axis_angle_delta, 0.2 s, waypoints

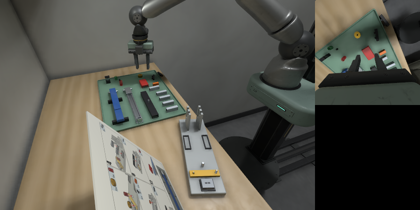R 603 -308 99, 0 0 -100, -88 48 0, 43. Camera 801 447 469, -26 -74 -62, -94 35 -2

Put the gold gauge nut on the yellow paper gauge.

position: 0.1 -4.9 -1.6; rotation: -0.38 -0.28 -0.88 0.9
